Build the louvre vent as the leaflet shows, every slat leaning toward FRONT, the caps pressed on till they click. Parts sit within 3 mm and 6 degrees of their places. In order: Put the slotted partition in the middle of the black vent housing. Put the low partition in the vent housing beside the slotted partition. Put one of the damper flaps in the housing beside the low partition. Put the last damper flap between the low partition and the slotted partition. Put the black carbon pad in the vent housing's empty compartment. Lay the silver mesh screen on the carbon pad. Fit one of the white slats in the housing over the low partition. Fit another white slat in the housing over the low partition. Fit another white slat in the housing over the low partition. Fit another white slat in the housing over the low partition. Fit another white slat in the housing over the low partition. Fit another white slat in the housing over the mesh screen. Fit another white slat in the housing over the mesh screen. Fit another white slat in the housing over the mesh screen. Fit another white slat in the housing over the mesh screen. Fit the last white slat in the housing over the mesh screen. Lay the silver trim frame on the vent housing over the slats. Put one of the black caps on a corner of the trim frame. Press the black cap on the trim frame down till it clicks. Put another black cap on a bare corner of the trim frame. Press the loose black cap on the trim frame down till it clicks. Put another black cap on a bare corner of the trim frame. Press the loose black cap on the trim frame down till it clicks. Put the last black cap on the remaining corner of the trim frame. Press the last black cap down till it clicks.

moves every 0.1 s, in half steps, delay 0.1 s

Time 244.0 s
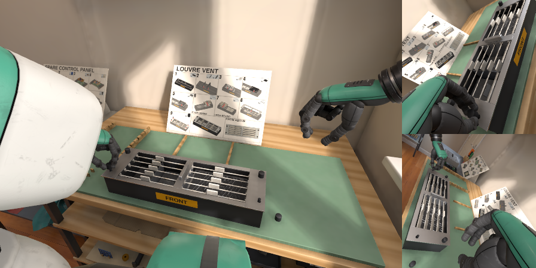C532 R559558343485598512425481563021t514529625i524564625m506564625r491540566l479539559e575558253 L432598367505599510416510446007t515465624i524444625m506443625r489457556l478458551e332564317

L500508500
L500506500
hold
hold
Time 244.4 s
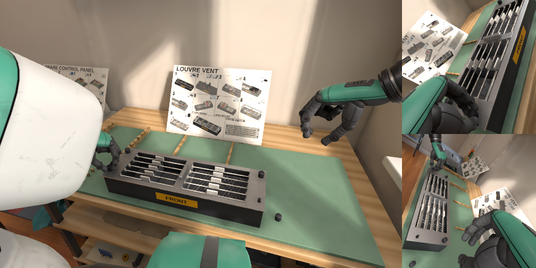C532 R559558343485598512425481563021t514529625i524564625m506564625r491540566l479539559e575558253 L432600367505599510416510446007t515465624i524444625m506443625r489457556l478458551e332564317

hold
Lt501493498i499504499m500503499
Lt501500500i500501500m500501500
Lt500501500i500499500m500499500
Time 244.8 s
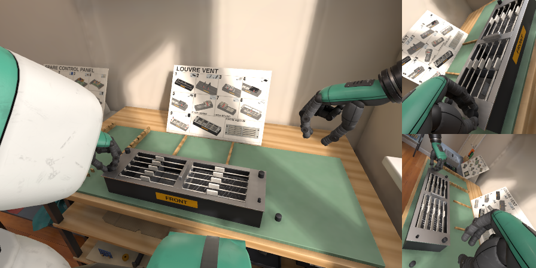C532 R559558343485598512425481563021t514529625i524564625m506564625r491540566l479539559e575558253 L432600367505599510416510446007t515465624i524444626m506442625r489457556l478458551e332564317

Lt500501500i500498500m500498500
Lt500502500i500498500m500498500
Lt500503500i500497500m500497500
Lt500505500i499494500m500495500r500502504l501502502
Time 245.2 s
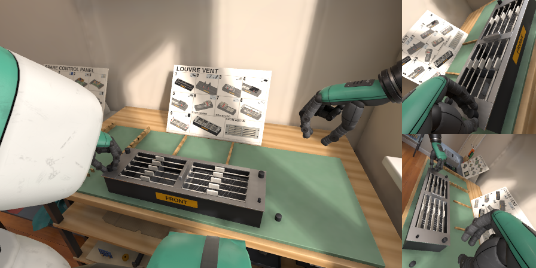C532 R559558343485598512425481563021t514529625i524564625m506564625r491540566l479539559e575558253 L432600367505599510416510446011t514467624i524441626m506440626r489457556l478458551e332564317

Lr500501503l500501502
Lt501504500r500502507l500501504
Lr500500504l500501503
L498494500r500500504l501502504
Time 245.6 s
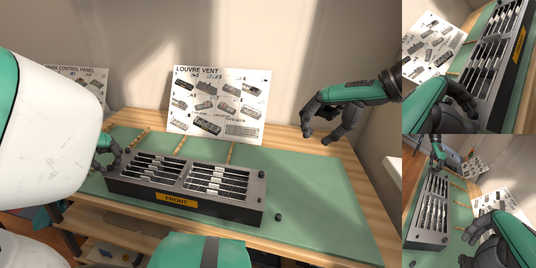C532 R559558343485598512425481563021t514529625i524564625m506564625r491540566l479539559e575558253 L432600367505599510416510446021t514471624i524436626m506436626r490458560l478459553e332564317

L500482498r500500502l501502503
L500474500494500501500t500499500r500500502l501501503
L502472502486500504500t500498500r500500502
L509480509485500506500
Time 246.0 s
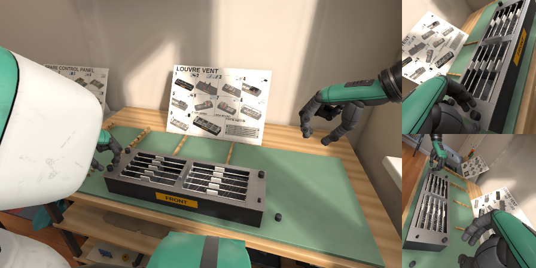C532 R559558343485598512425481563021t514529625i524564625m506564625r491540566l479539559e575558253 L432597367505600508416509446022t515473624i523436626m506435626r490459564l479461558e332563318

L524490515r500501501l500500501
L525500517
L513510508
L502516502e500498500
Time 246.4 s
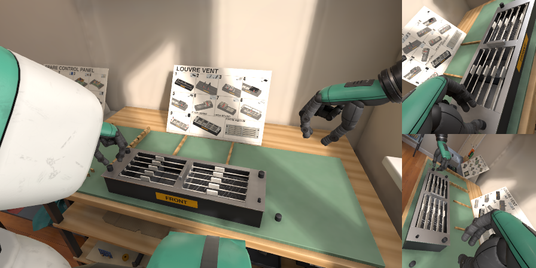C532 R559558343485598512425481563021t514529625i524564625m506564625r491540566l479539559e575558253 L435595370502600502416503446020t515471624i523436626m506435626r490459566l478461559e337563324

L498520498
L498516500
L500516500
L500506502t499501501
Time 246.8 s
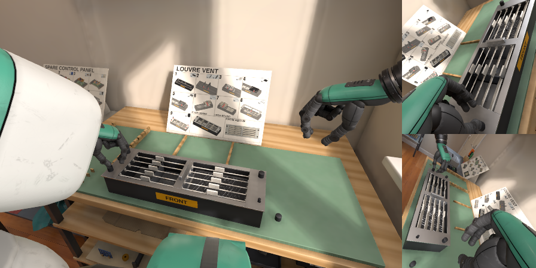C532 R558558343485598513425481563021t514529625i524564625m506564625r491540566l479539559e575558253 L436597370502600502416503445019t516470624i523436626m506435626r490460566l478461559e337563324

L500490500t499501501
L491482495
L478484485
L475500481
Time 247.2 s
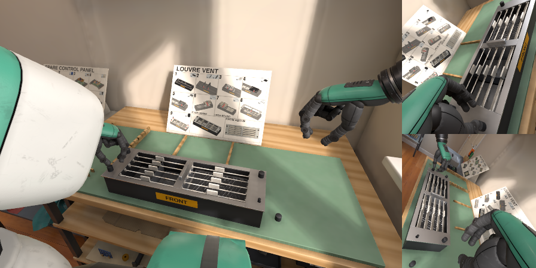C532 R559558344485598512425481563021t514529625i524564625m506564625r491540566l479539559e575558253 L435595370502600502416502445020t515471625i523436626m506435626r490460566l478461559e337562324

L486518490
L496526499
L500524502
L500516502
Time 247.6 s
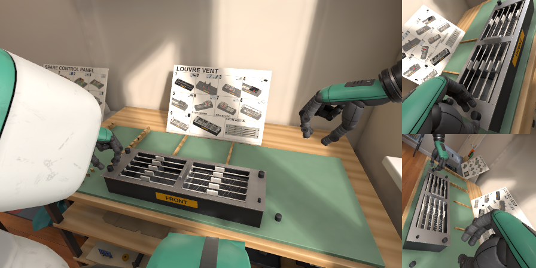C532 R558558343485598512425481563021t514529625i524564625m506564625r491540566l479539559e575558253 L432598367502600502416503446020t515471625i523436626m506435626r490460566l478461559e334563320

L500506500
hold
hold
hold
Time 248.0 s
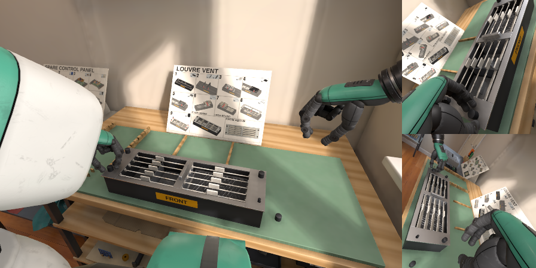C532 R559558343485598512425481563021t514529625i524564625m506564625r491540566l479539559e575558253 L432600367502600502416503446020t515471625i523436626m506435626r490460566l478461559e334564320

Lt500494500i500507500m500506500
L500500500
Lt500494499i500507499m500506499
Lt500494499i500508499m500506499
Lt501495499i500504499m500503499
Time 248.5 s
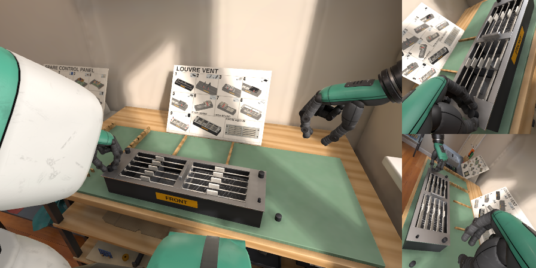C532 R559558343485598512425481563021t514529625i524564625m506564625r491540566l479539559e575558253 L432600367502600502416503446011t515466625i524441626m506440626r490460566l478461559e334564320

Lt501490497i499505498m500505498r500500498l501499498
Lt502485495i498507497m500507497r500500497
Lm500507496l501499497
L500498498t502485495i498508497m499508496r500500497
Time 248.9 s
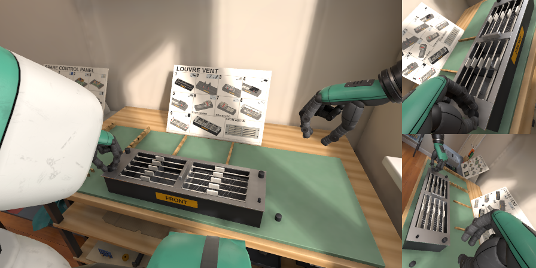C532 R559558343485598512425481563021t514529625i524564625m506564625r491540566l479539559e575558253 L432600367502600502416503446007t515465624i524443626m506442626r490460563l479460557e334564320

L500496500r500500497l500500498
L500492500l500500498
L500490500r500500497l500500498
L500490500
Lr500499497l500499498
